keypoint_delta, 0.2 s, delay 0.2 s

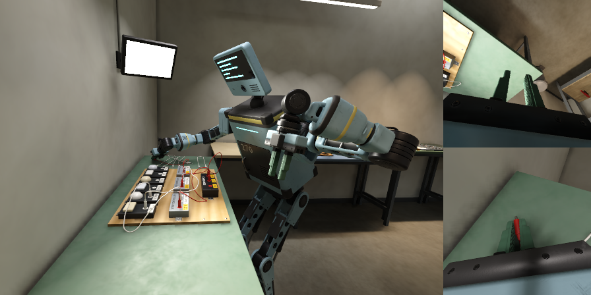R -477 437 1547, -58 64 51, 65 0 76, 11. L 172 200 602, -17 98 -11, 54 0 -84, 27. Base. Camera 443, 1 21 98, 100 -5 0

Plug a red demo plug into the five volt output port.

R506415490512509502498509486 L500500500 B500500500
